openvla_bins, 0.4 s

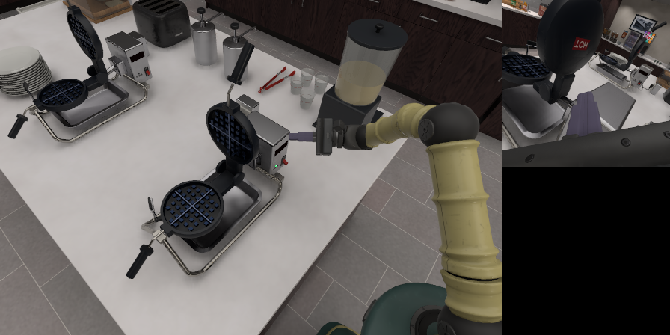R 134 -99 922, -98 -3 19, 4 -100 7, 0. Camera 956, 2 -62 -79

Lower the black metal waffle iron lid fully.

107 100 95 80 92 130 145
